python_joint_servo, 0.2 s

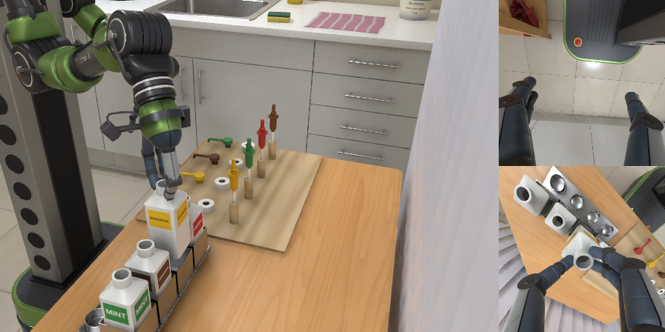R joints 24 15 101 -13 -80 -161, 543 -446 980, -3 3 -100, -71 70 4, 20, tips 0 -18 145, 12 19 146, -12 18 146. L joints 1 -33 96 0 -103 -1, 121 222 696, 0 0 -100, -100 0 0, 126, tips 0 75 145, 12 -74 147, -12 -74 147. Torso joints 702. Base. Camera 871 -1015 1394, -27 82 -50, 95 31 1
right.servo_j([0.412, 0.258, 1.763, -0.221, -1.404, -2.807])
right.gripper.move(0.020)
right.move_thumb(0.000, -0.018, 0.145)
right.move_index(0.012, 0.019, 0.146)
right.move_middle(-0.012, 0.018, 0.146)
left.servo_j([0.010, -0.582, 1.676, -0.007, -1.793, -0.010])
left.gripper.move(0.126)
left.move_thumb(0.000, 0.075, 0.145)
left.move_index(0.012, -0.074, 0.147)
left.move_middle(-0.012, -0.074, 0.147)
torso.move(0.702)
base.move(0.000, 0.000, 0.000)

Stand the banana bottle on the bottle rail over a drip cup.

right.servo_j([0.417, 0.238, 1.768, -0.219, -1.394, -2.810])
right.gripper.move(0.005)
right.move_thumb(0.000, -0.009, 0.142)
right.move_index(0.012, 0.010, 0.143)
right.move_middle(-0.012, 0.011, 0.144)
